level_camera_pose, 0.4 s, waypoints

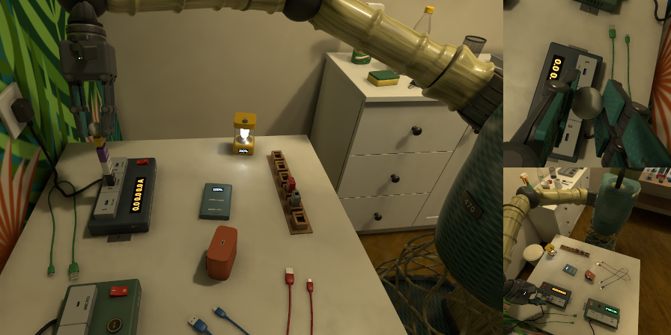R -269 331 510, 6 88 -47, -99 0 -14, 26. Base. Camera 517, 4 63 78, 100 -6 0
R433583377506588453401500486026 B500500500

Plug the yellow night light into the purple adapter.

R433586377507588453401500485000
